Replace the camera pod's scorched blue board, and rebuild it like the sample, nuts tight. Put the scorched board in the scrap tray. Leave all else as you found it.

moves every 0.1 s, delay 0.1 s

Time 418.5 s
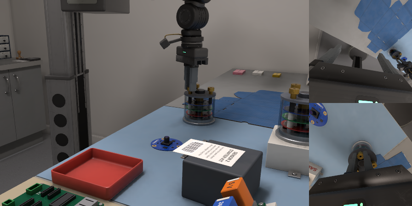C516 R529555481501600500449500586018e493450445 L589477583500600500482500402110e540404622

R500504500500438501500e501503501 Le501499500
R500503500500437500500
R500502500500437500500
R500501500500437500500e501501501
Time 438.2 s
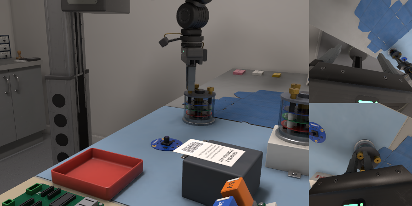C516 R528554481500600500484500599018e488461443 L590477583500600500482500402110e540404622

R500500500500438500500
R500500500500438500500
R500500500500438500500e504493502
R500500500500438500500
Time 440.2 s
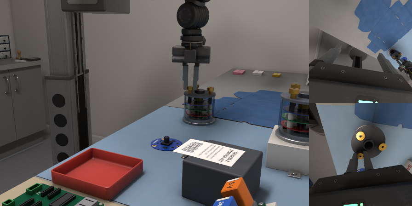C516 R529554481500600500599500487018e493449446 L590477583500600500482500402110e540404622

R500500501500461500500
hold
hold
hold
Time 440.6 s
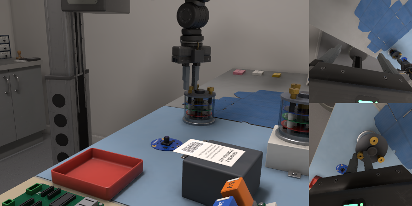C516 R529554481500600500591500541018e494448446 L590477583500600500482500402110e540404622

R500499500500505500510
R500499500500514500508
R500499500500532500500
R500499500500548500500e498503498
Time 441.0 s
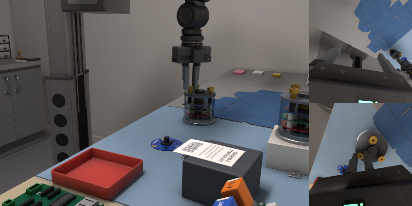C516 R529554481500600500595500533027e494448446 L590477583500600500482500402110e540404622

R500500500500557500500
R500500500500560500500
R500500500500560500500
R500500500500559500500e497505498
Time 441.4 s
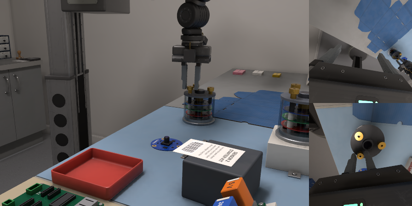C516 R529554481500600500592500460026e493451445 L590477583500600500482500402110e540404622

R500499500500560500500
R499500501500559500500
R499500501500559500500
R500500501500559500500e497505498
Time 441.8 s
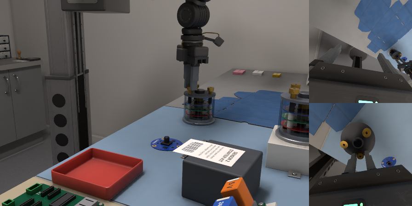C516 R529554481500600500531500405026e491453444 L590477583500600500482500402110e540404622

R500500500499559500500
R500500500499559500500
R500499500500560500500
R499500500500559500500e498504499
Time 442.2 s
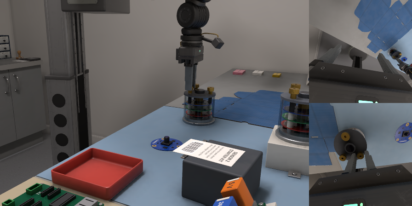C516 R529554481500600500451500413026e490456444 L590477583500600500482500402110e540404622

R500500500500560500500
R500500501500559500500
R500500500500559500500
R500500500500559500500e498504499
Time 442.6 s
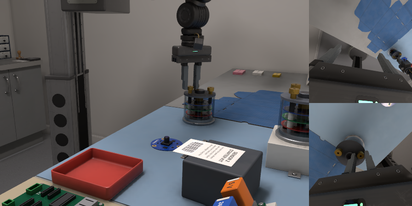C516 R529554481500600500402500479026e489458443 L590477583500600500482500402110e540404622

R500501500500559500500
R500500500500559500500
R500501500500559500500
R500501501500555500500e499504500
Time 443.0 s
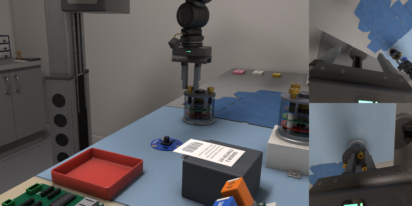C516 R529554481500600500419500558026e488461443 L590477583500600500482500402110e540404622

R500501501500536500500
R500500500
hold
hold
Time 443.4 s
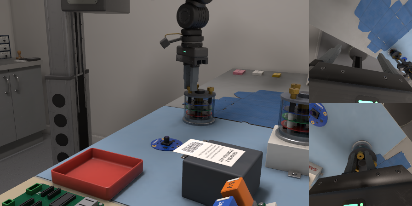C516 R529554481500600500459500591026e488462443 L590477583500600500482500402110e540404622

R500499500500500500488
hold
hold
R499500501
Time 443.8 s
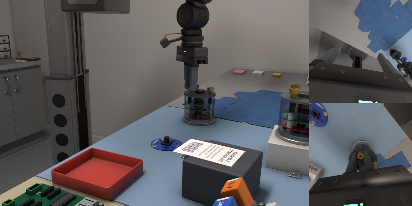C516 R529554481500600500459500591019e488462443 L590477583500600500482500402110e540404622

R499500501500498500500
R500500501500488500500
R500500500500476500495
R500500500500461500500
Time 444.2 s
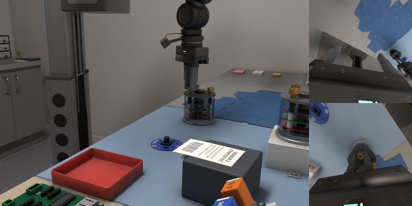C516 R529554481500600500450500586018e488462443 L590477582500600500482500402110e540404622

R500500500500449500500e503494501
R500500500500444500500
R500500500500442500500
R500500500500442500500
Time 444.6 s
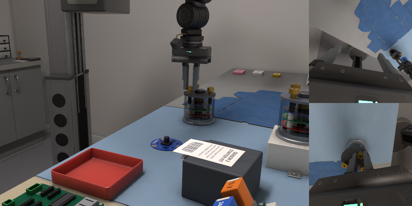C516 R529554481500600500406500533018e489460443 L590477583500600500482500402110e540404622

R500500500500442500500e504493502
R500500500500442500500
R500500500500442500500
R500500500500442500500
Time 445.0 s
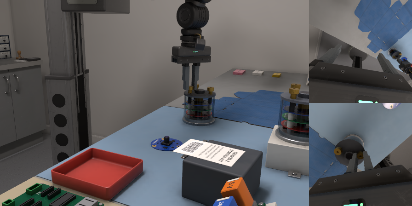C516 R528554481500600500412500453018e490457443 L590477583500600500482500402110e540404622

R501500500500442500500
R501500500500442500500e504492502
R501500500500442500500
R501500501500442500500
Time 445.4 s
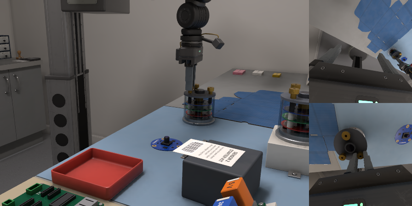C516 R528554481500600500474500403018e491456444 L589477583500600500482500402110e540404622

R501500501500443500500
R501500501500443500500e503494502
R501500501501441500500
R501500501501441500500
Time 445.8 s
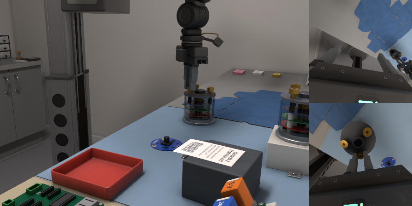C516 R528554481500600500552500414018e492453445 L590476582500600500482500402110e540404622

R500500501501442500500e504492502
R500500501500442500500
R500500501500442500500
R500499501501442500500
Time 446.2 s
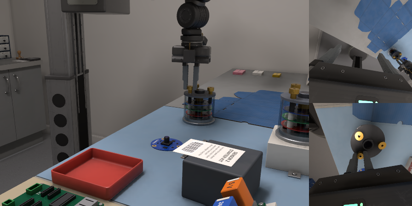C516 R529554481500600499598500480018e493450445 L590477583500600500482500402110e540405622

R500497501501446500500
R500497500500465500500
R500499500500485500500
R500500500
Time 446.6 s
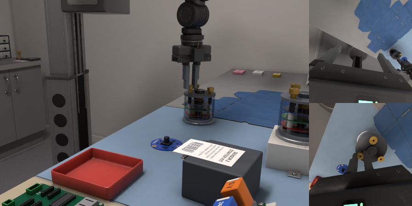C516 R529553481500600500592500540018e494448446 L590477583500600500482500402110e540405622

hold
R500499500
R500495500
R500490500500502500500
R502487500500512500500e500491501
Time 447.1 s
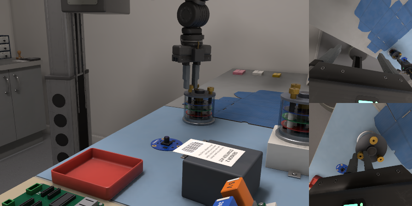C516 R529553481500600500591500541018e493448446 L590477583500600500482500402110e540405622

R506487498500523500500e501491501 Le500497501
R518489493500536500500
R528493488500546500500
R535498485499552500500
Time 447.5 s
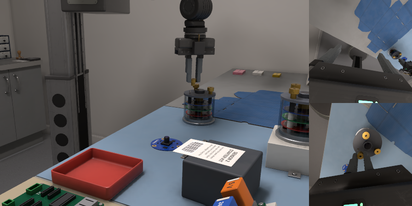C516 R532547480500600500599500512018e493444446 L590476583500600500482500402110e540404622

R539500484499553500500
R539500484500553500500
R538500484500553499500
R536501485499553499500
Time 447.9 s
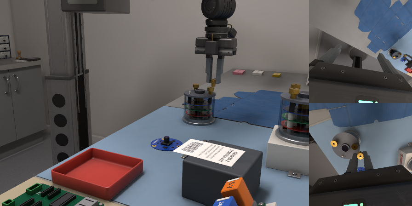C516 R547547473499600500581501442018e499448450 L590477583500600500482500402110e540404622

R534504486499553500500
R529510488499553500500
R523517490499552500500
R516524493499552499500
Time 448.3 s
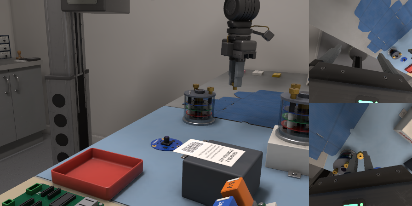C516 R561549467499600500519501402018e507454458 L590477583500600500482500402110e540404622

R511529495500553499500
R507533497500553499500
R505536498500553500500
R503536499499549500500
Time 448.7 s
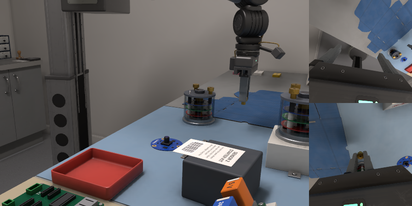C516 R566560465500600501446501416018e511466465 L590477583500600500482500402110e540404622

R501534500499544500500
R500526500499532500500
R499518500500519500500
R500512500500508499500
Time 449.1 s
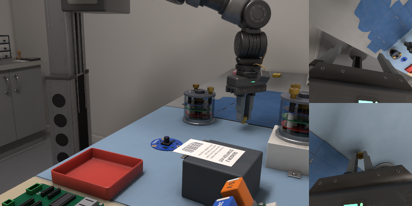C516 R567574465500600500408500462018e513478473 L590477583500600500482500402110e540404622

R500509500
R500505500
hold
hold
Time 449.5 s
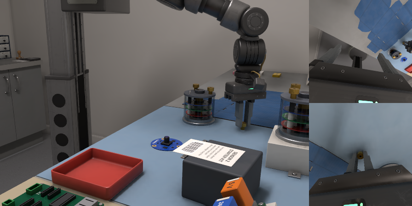C516 R567578464500600500405500468018e514480476 L590477583500600500482500402110e540404622

R500501500500500500510
hold
hold
hold
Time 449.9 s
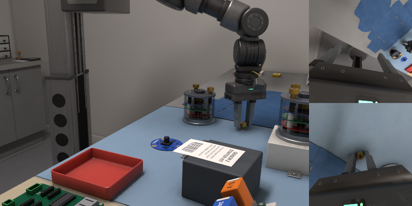C516 R567578464500600500405500468028e514481476 L590477583500600500482500402110e540404622

R500498501
R500492501
R500486500500502500500
R500481499500510500500
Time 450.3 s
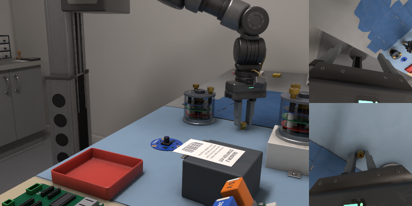C516 R567576465500600500405500468028e513480475 L590477583500600500482500402110e540404622

R500477500500521500500
R499468501500537501500
R497462502501549501500e491482481
R495460503500555500500e491478478
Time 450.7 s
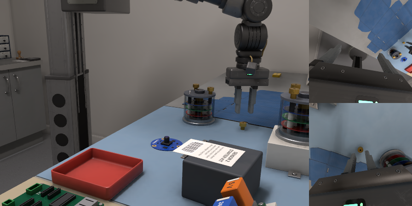C516 R567566465500600500400500506028e511475469 L590477583500600500482500402110e540404622

R492462505500556500500e490474478
R488468508500556500500e491473480
R484475511501555500500e491474481
R478484516501554501500e487482482
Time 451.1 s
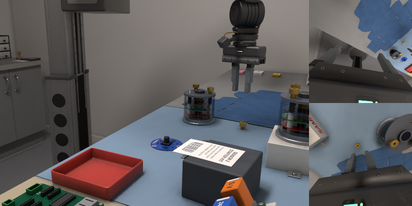C516 R563551467501600499433501575028e507465460 L590477583500600500482500402110e540404622

R473490519501553501500e483494482
R469496521500552501500e484495484
R467498523500552500500e487488486
R471500520501543500500e490485489
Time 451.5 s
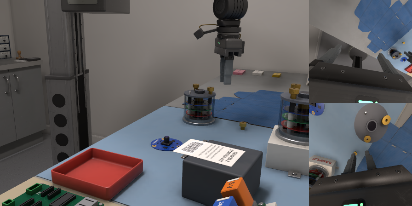C516 R552547475500600499501501600028e501460453 L590477583500600500482500402110e540404622

R479500515501531500500e495487494
R488500509501517501500e499493498
R496500504500507501500
hold
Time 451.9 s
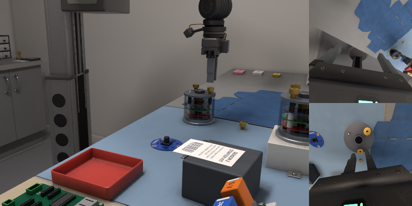C516 R544547480500600500539500592028e498455450 L590477583500600500482500402110e540404622

hold
R500506500501503500500
R499513500501506500500
R499517500500508500500
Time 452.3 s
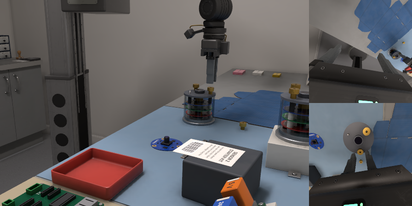C516 R544549480500600500542500591028e498456450 L590477583500600500482500402110e540404622

R500515500500508499500
R500509500500505500500
R500503499
hold
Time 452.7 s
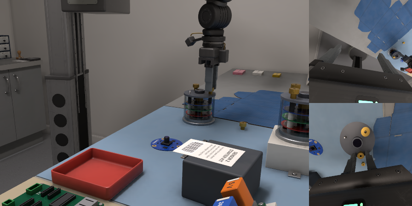C516 R544554480500600500550500587028e498460450 L590477582500600500482500402110e540404622

hold
R500500501500500499481
hold
R500503500
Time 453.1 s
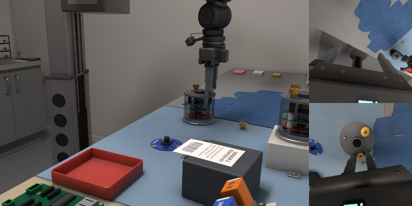C516 R544554480500600500550500587027e498460450 L590477583500600500482500402110e540404622

R500504500
R500506500500496500500
R500507500500491500500
R500508500500481501500
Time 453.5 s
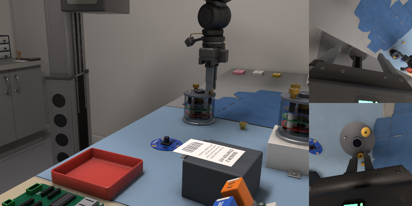C516 R544554480501600500547499588019e498460450 L589476583500600500482500402110e540404622

R500508500500470501500
R500508500500458500500e503495502
R500508500500449500500e503493502
R500508500500442500500e504493503
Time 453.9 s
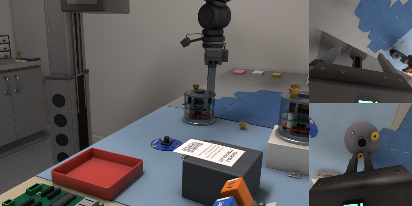C516 R544554480501600500503500600019e499459451 L589476583500600500482500402110e540404622

R500507500500440500500e504493503
R500507500500438500500
R500506500499437500500
R500505500499437500500
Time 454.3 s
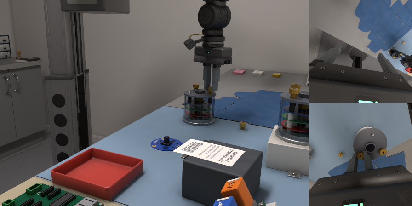C516 R544554480500600501427500569019e500454451 L589477583500600500482500402110e540404622

R500504500499438500500e506490505
R500503500500438500500e506488505
R500502500500437500500
R500502500500438500500e502497502
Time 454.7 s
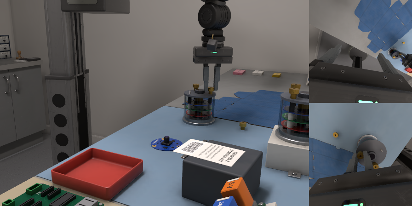C516 R544554480500600500401500488019e502450453 L589476583500600500482500402110e540404622

R500502500500438500500
R500502500500438500500e501502500
R500502500499438500500
R500502500500437500500e501502500
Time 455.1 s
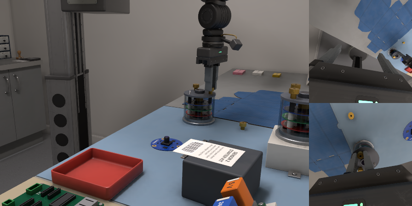C516 R544554480500600501445500417019e503448453 L590476583500600500482500402110e540404622

R500502500500437500500
R500502500500438500500e501501500
R500502500500437500500e500503500
R500502500500438500500
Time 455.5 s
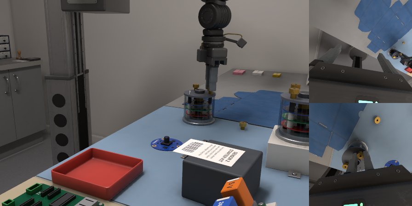C516 R544554480500600500528500404019e503448454 L590477583500600500482500402110e540404622

R500502500500437500500e500502500 Le500501499
R500502500500438500500e500503500
R500502500500438500500e499503499 Le501500500
R500502500500438499500
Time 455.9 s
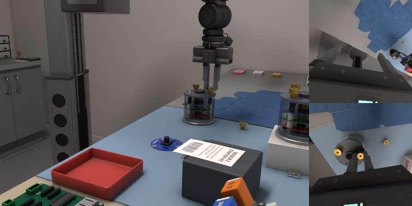C516 R544554480500600500592500461019e503448454 L590477583500600500482500402110e540404622

R500502500500442500500
R500502500500462500500
R500502500500484500500
hold
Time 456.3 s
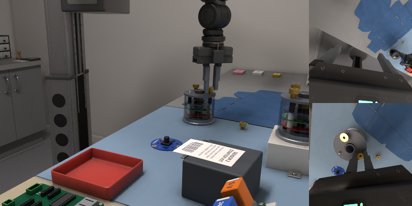C516 R544554480500600500597500524019e503447454 L590477583500600500482500402110e540404622

hold
R500500500500506500510
R500499500500514500507
R500498500500532500500
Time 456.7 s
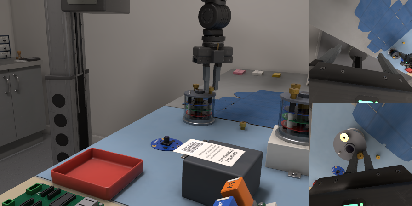C516 R544554480500600500598500520025e503447454 L590477583500600500482500402110e540404622

R500499500500548500500
R499499500500557500500
R499500500500559500500
R500500500500559500500e496507497
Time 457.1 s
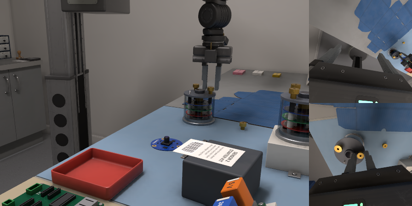C516 R544554480500600500589500455026e502450453 L590477583500600500482500402110e540404622

R500501500500558500500
R500500501500559500500
R499500501500558500500
R500499500500559500500
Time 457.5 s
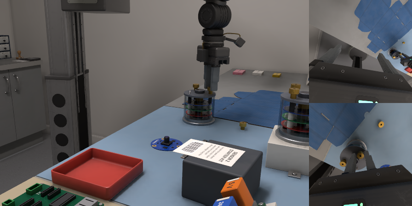C516 R544554480500600500527500404026e500454451 L590477583500600500482500402110e540404622

R500500500500559500500
R500500500500559500500e497506498
R500500500500559500500
R500500500500559500500
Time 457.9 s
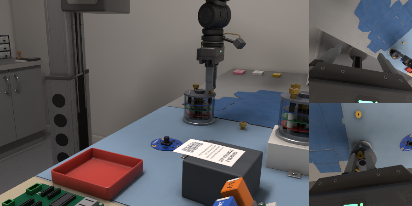C516 R544554480500600500447501415026e499457450 L590477583500600500482500402110e540404622

R500500501500559501500
R499500500500558501500
R500500500500558500500e499506500
R500500500500559500500e500499500
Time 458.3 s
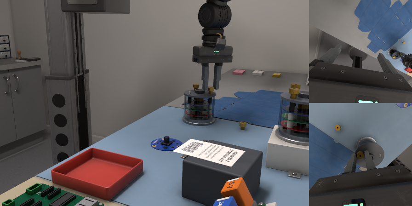C516 R544554480500600500402500482026e498461450 L590477583500600500482500402110e540404622

R500500501500559500500
R500500501500558500500e501502501
R500500500500559500500e502498501
R500500500500559500500
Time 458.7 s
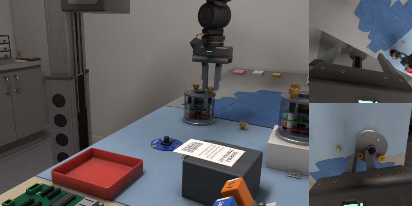C516 R544554480500600500421500561026e497462450 L590477583500600500482500402110e540404622

R500501500500559500500e499504500
R499501500500559500500e500499500
R499501500500555500500
R500500500500536500500
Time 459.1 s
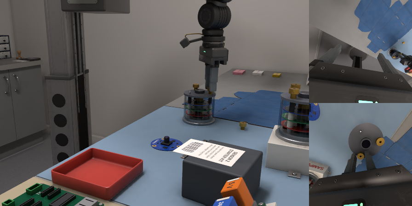C516 R544554480500600500492500600026e498462450 L590477582500600500482500402110e540404622

hold
hold
hold
R500500501500500500488
hold
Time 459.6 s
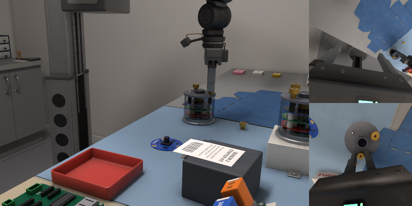C516 R544554480500600500513500599026e497462450 L590477583500600500482500402110e540404622

hold
hold
R500500500500493500500
R500500500500482500495e501494500
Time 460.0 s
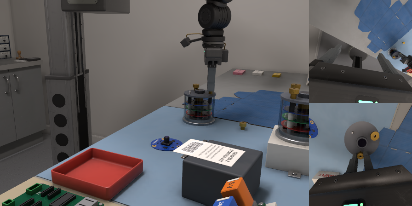C516 R544554480500600500513500599018e497462450 L590477583500600500482500402110e540404622

R500500500500467500500
R500500500500452500500
R500499500500442500500
R500500500500438500500e503490501
